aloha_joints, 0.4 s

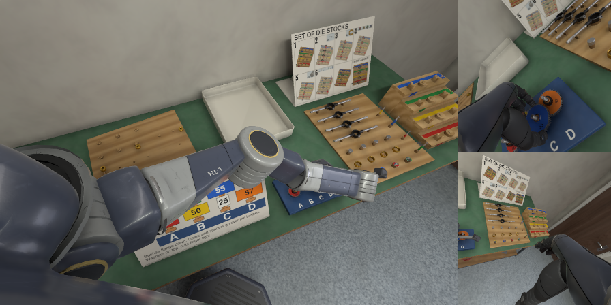R joints 78 80 -45 102 77 -100 13, 432 -402 451, 0 0 -100, 100 0 0, 96, tips 15 -12 123, 21 106 124, 4 106 125, -13 107 122, -28 104 102. L joints -32 65 -99 26 49 -74 113, 539 -106 47, 0 0 -100, -78 -62 0, 32, tips 14 -14 124, 15 -77 125, 6 -45 63, -10 -43 56, -22 -42 51. Torso joints 739. Base. Head 24 56. Camera 100 26 738, 52 23 -83, 40 -92 0
[-0.558, 1.140, -1.735, 0.451, 0.849, -1.300, 1.974, 0.33, 0.014, -0.014, 0.124, 0.015, -0.077, 0.125, 0.006, -0.045, 0.063, -0.010, -0.043, 0.056, -0.022, -0.042, 0.051, 1.369, 1.397, -0.781, 1.782, 1.340, -1.752, 0.229, 1.00, 0.015, -0.012, 0.123, 0.021, 0.106, 0.124, 0.004, 0.106, 0.125, -0.013, 0.107, 0.122, -0.028, 0.104, 0.102, 0.739, 0.000, 0.000, 0.000, 0.411, 0.970]

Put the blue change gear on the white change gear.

[-0.565, 1.136, -1.733, 0.441, 0.848, -1.295, 1.974, 0.18, 0.014, -0.019, 0.124, 0.015, -0.073, 0.125, 0.007, -0.045, 0.063, -0.010, -0.043, 0.055, -0.021, -0.041, 0.051, 1.370, 1.396, -0.781, 1.782, 1.340, -1.751, 0.229, 1.00, 0.015, -0.012, 0.123, 0.021, 0.106, 0.124, 0.004, 0.106, 0.125, -0.013, 0.107, 0.122, -0.028, 0.104, 0.102, 0.739, 0.000, 0.000, 0.000, 0.411, 0.970]
